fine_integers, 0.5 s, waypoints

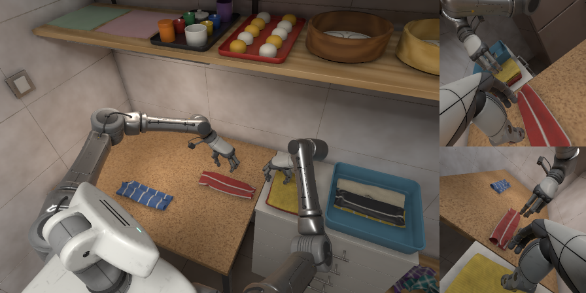R 704 -167 921, 2 1 -100, 0 100 1, 50, tips 13 18 134, 26 84 135, 7 84 135, -11 43 71. L 694 64 920, 3 -2 -100, -1 100 -2, 49, tips 13 -18 134, 25 -83 136, 7 -83 136, -11 -43 72. Base. Camera -17 -282 1806, 64 33 -69, 41 -91 -5
70368,-16660,92069,45,31260,91,4996,1318,1772,13406,2568,8395,13516,684,8381,13524,-1109,4318,7139,69447,6404,91997,-91,31083,-312,4882,1323,-1827,13449,2543,-8318,13575,653,-8339,13580,-1065,-4311,7153,0,0,0

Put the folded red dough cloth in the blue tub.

68137,-5365,87634,25,31398,429,5008,1354,1805,13408,2564,8334,13514,679,8326,13519,-1111,4394,7082,67294,17766,87612,-24,31446,-449,4880,1362,-1865,13424,2540,-8237,13573,649,-8288,13576,-1067,-4310,7162,4,-13,2
